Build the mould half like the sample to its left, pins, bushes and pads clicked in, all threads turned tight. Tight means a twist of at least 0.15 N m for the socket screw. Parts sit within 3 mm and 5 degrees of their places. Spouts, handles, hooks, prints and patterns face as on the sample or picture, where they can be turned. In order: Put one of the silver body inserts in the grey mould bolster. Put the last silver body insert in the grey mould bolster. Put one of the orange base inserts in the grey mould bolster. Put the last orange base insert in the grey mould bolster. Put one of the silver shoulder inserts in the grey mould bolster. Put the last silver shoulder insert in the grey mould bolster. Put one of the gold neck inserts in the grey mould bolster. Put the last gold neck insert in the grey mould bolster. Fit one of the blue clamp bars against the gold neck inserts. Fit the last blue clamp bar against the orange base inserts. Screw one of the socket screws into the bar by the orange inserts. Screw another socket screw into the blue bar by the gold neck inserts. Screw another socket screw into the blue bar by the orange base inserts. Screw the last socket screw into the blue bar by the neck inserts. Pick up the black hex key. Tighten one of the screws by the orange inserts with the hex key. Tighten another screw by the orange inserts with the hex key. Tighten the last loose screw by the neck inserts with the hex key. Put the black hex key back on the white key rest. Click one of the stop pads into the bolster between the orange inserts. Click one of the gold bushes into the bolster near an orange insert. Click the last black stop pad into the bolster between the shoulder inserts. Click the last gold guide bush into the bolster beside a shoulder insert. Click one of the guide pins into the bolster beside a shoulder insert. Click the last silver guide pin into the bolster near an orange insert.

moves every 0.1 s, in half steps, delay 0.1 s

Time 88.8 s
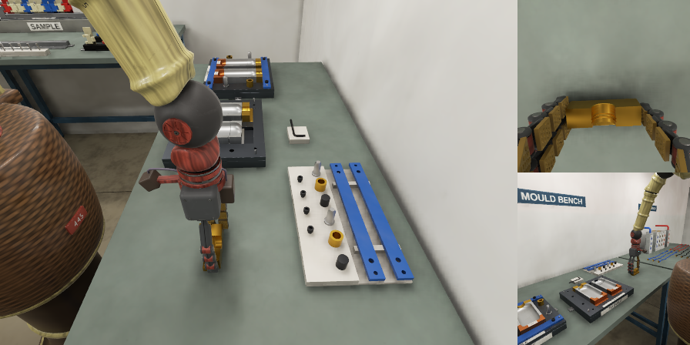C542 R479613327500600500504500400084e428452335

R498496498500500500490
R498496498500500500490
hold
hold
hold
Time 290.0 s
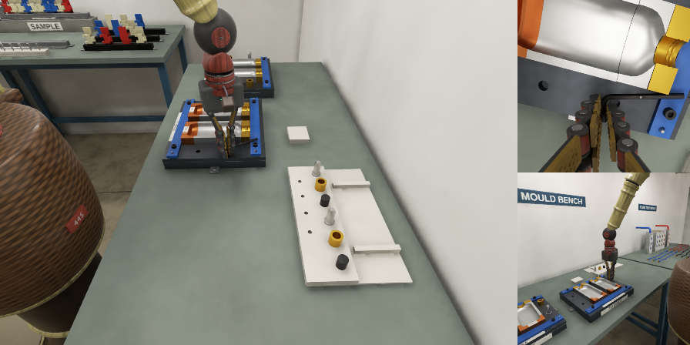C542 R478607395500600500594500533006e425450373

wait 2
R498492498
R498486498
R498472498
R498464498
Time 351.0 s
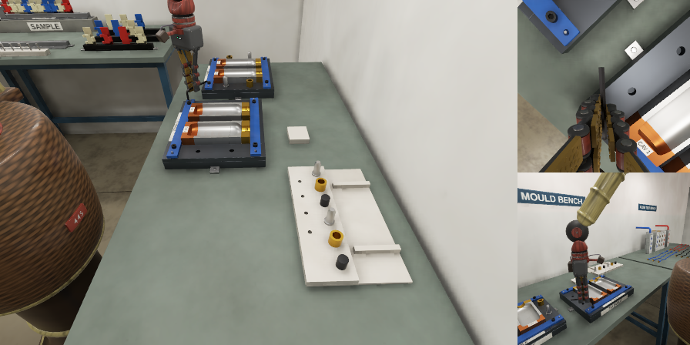C542 R445595467501600498580499440005e403448409

R524476494500464500500
R538486492500446500500
R554494490500426500500
R562496490500412500500
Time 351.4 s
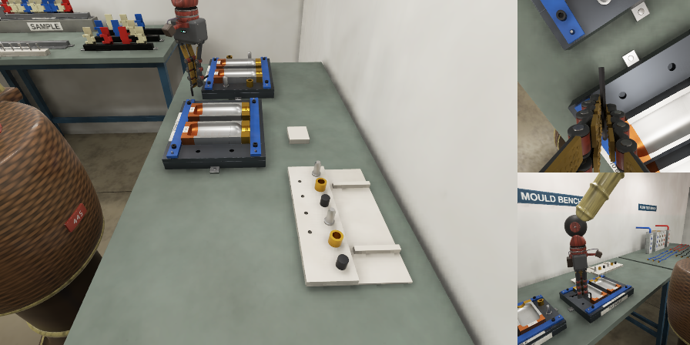C542 R451592466501600498594499466005e406448408

R566496488502404500500
R568496488502402500500
R568496486500400500500
R568496488500400498500
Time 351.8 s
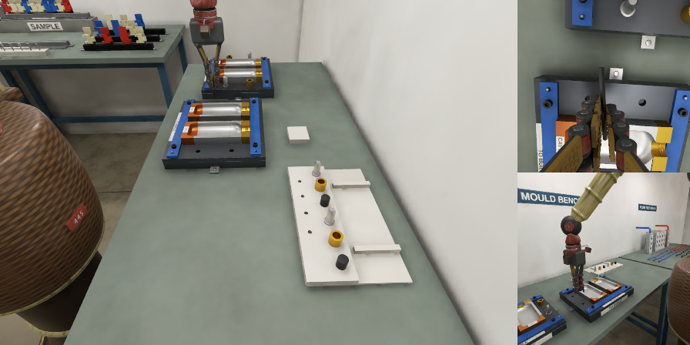C542 R463592464501600500597499524005e412450407

R566496488502402498500
R566498488502404498500
R556506488500416498500
R546512492500432498500
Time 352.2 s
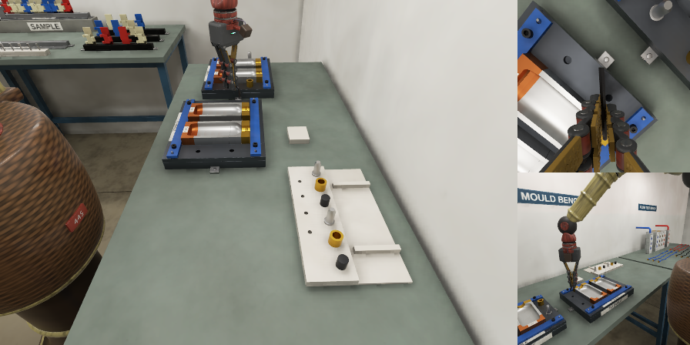C542 R480592462501600501553499585005e420456405

R530514494500454498500
R516508496500472498500
R504502498
Re510502510
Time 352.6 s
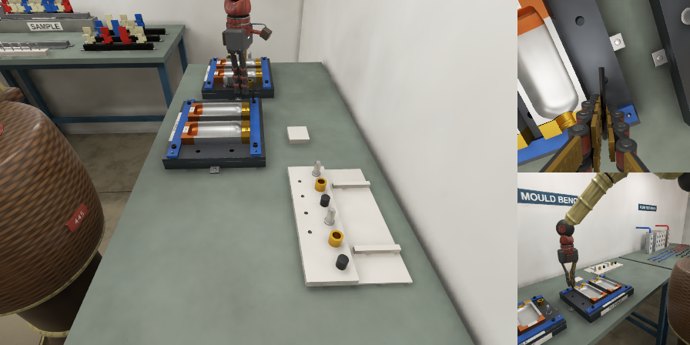C542 R486595461502600501526499597005e423459405

hold
hold
hold
hold
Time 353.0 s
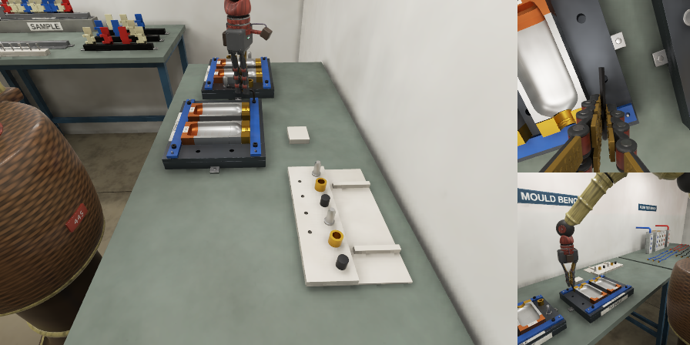C542 R486595461502600501526499597005e424458406

R498496500502504500500
R498496504500510500500
R500496512500522500500
R500496518500532500500
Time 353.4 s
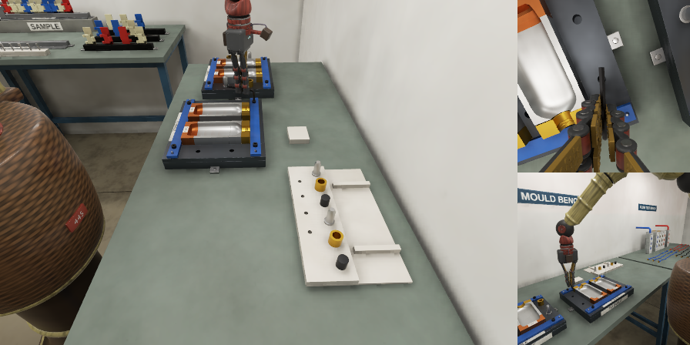C542 R486595462502600501533499594005e424459406

R502500522500536498500
R502504520500536498500
R500506514500528500500
R500504508500518500500
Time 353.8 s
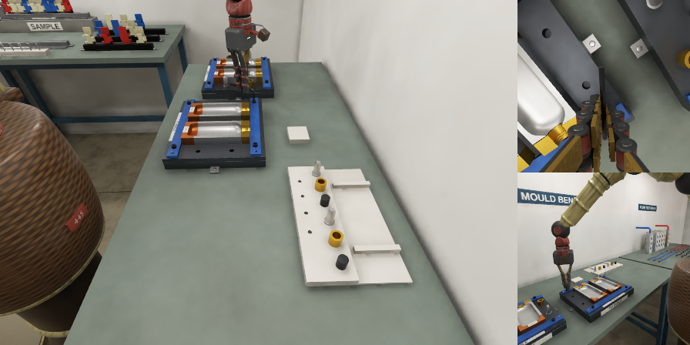C542 R486597467502600500555499584005e424462409

R500500502
R498498500
R498496498
R496500498
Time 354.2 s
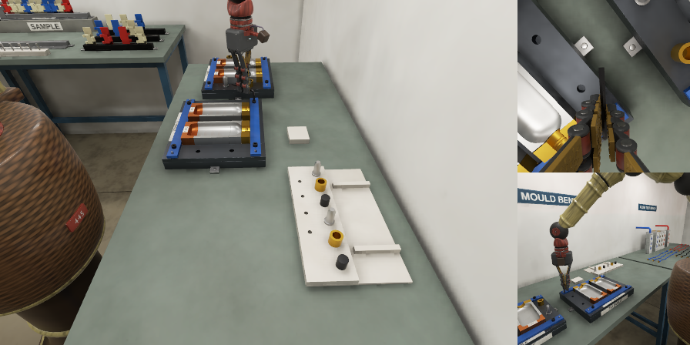C542 R487597467502600500557499582005e425463410

R498502498
R498502498
hold
hold
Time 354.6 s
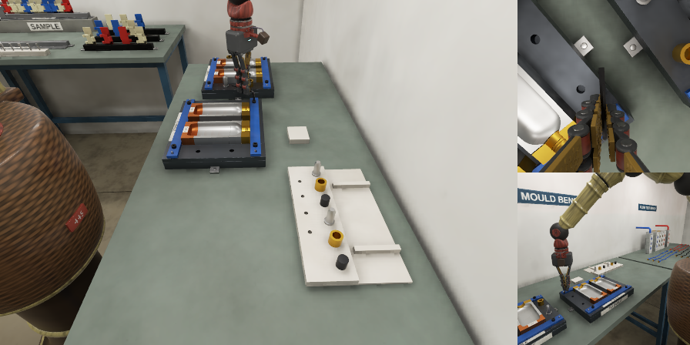C542 R487599467502600499557499582005e425463410

hold
R498498500502508500500
R500500502502520500500
R504500506500536500500
R508500510500552502500
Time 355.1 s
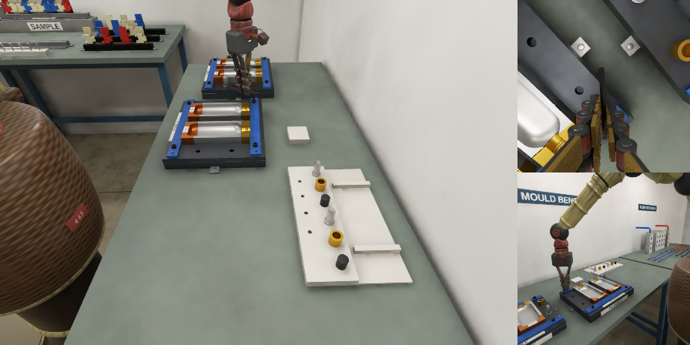C542 R487599468503600500562498578005e425464410

R512500510500564502500
R516500510502570500500
R518500508502572498500
R518500506502574498500
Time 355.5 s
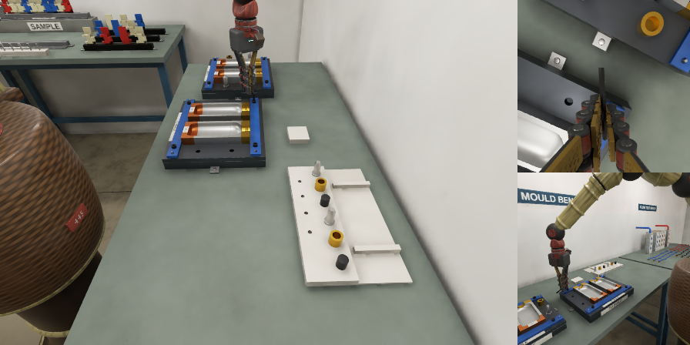C542 R490599470501600499588500547005e427467412

R520500502502574498500
R520500500500574498500
R520500496500574498500
R520500494500574498500
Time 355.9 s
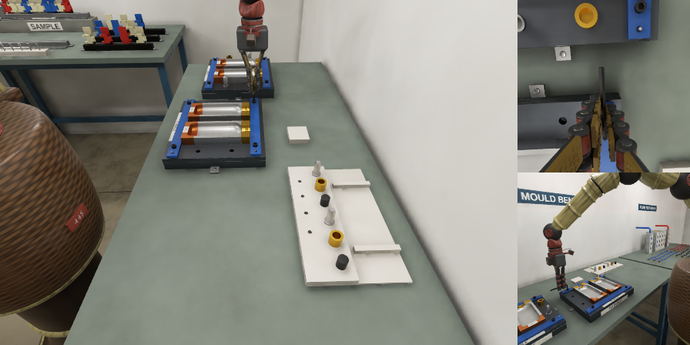C542 R495599471501600498600499490005e430471412

R518500490502574498500
R518500488502574498500
R516500484500574498500
R514500482500574498500
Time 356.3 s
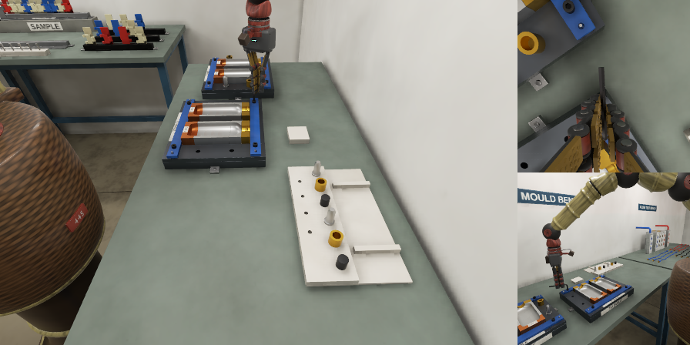C542 R499599470500600498585499448005e432472412

R512500480500576498500
R510500478500576498500
R506500478498576498500
R504500476498574498500
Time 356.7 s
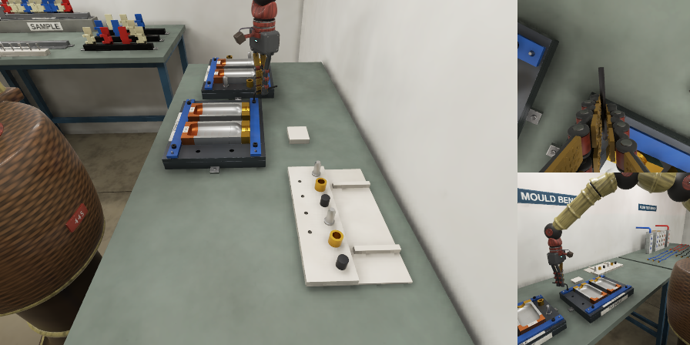C542 R502599466499600499542499409005e434473409

R500500476498576500500
R498500474500576500500
R494500474498576500500
R492500476498576500500
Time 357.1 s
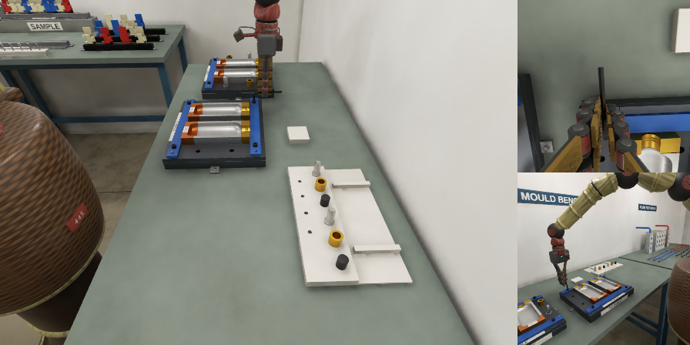C542 R503599461499600499493499400005e434471407

R488500476498578500500
R486500478500576500500
R484500480500572500500
R482500478498568502500
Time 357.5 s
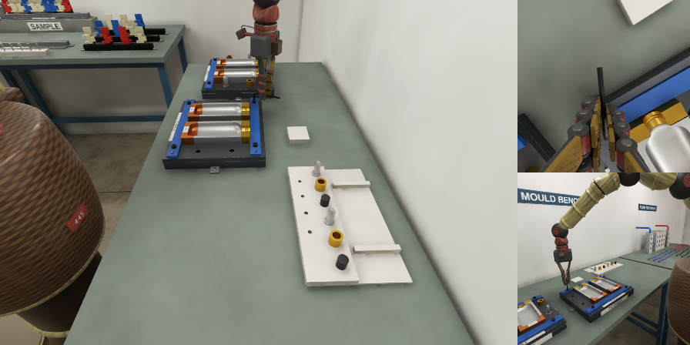C542 R502599458499600500451499413007e434469405

R478502476496556502500
R478502472496540504500
R478502472
hold
